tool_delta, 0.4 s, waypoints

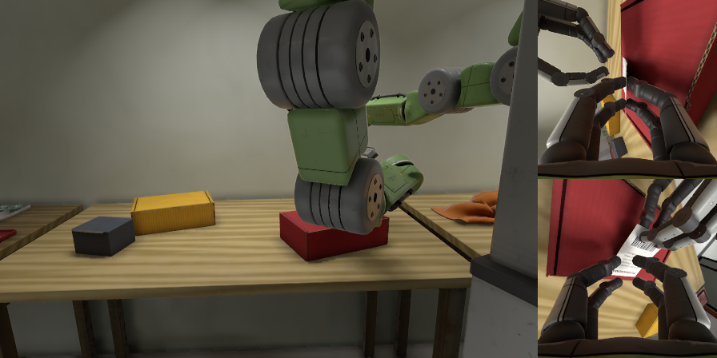R 194 258 944, -36 89 -29, -62 -46 -64, 15, tips 19 -16 147, 18 15 147, -18 15 146, -18 -15 147. L 185 278 871, -32 48 82, 17 88 -44, 0, tips 18 4 146, 18 -7 146, -18 -8 146, -18 4 146. Base. Camera 402, -1 23 97, 100 3 0

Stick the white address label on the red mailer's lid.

R487517553501505500501t500500500i500500500m500501500r500500500 L500517499477500499500t500490496i500515493m500515493r500486494 B500500500
